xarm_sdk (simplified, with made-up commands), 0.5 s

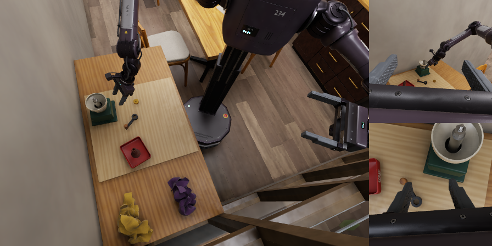R 404 -546 1008, 37 -35 -86, -67 -74 1, 60. L 529 119 1463, -12 -99 -7, -99 12 7, 110. Base. Camera 818 -190 1852, -41 0 -91, -24 97 11
right.set_servo_cartesian([404.1, -545.7, 1007.7, 179.5, -30.5, -42.0])
right.set_gripper_position(466)
left.set_servo_cartesian([529.3, 118.9, 1462.6, 135.6, -84.4, -52.6])
left.set_gripper_position(850)
base.move(0.0, 0.0, 0.0)

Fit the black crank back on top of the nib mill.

right.set_servo_cartesian([388.2, -487.3, 927.7, 179.7, -30.0, -22.6])
left.set_servo_cartesian([529.1, 118.7, 1462.6, 135.8, -84.4, -52.8])
base.move(0.1, 0.2, 0.0)
